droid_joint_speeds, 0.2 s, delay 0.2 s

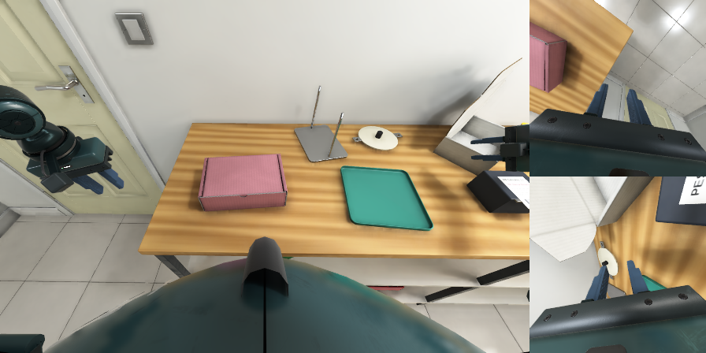R joints 53 75 -59 57 119 -44 -139, 554 -617 145, 71 14 -69, -67 -15 -73, 34. L joints 84 81 -85 119 85 -82 56, 400 360 171, 15 -3 -99, -30 95 -7, 35. Torso joints 449. Base. Head 0 49. Camera 110 1 534, 66 0 -75, 0 -100 0

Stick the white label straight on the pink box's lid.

[0.00, -0.01, 0.00, -0.02, 0.00, -0.01, -0.01, 0.69, 0.00, -0.01, 0.00, -0.01, 0.00, 0.00, 0.00, 0.68, 0.000, -0.076, -0.010, -0.44, 0.00, 0.00]
